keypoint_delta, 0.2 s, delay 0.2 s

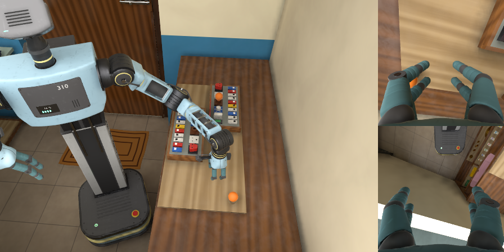R -505 705 411, 0 100 0, 95 0 30, 112, tips 19 -66 131, 19 66 131, -19 66 131, -19 -66 131. L 114 1019 622, -2 100 1, -11 -1 99, 42, tips 19 29 131, 19 -29 131, -19 -29 131, -19 29 131. Base. Camera 1132, 0 76 65, 100 0 0

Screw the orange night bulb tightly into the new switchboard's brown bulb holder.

R500500499500501501500501501i500500500m500500500 L567511416498501500509499492t500500500i500500500m500500500r500500500
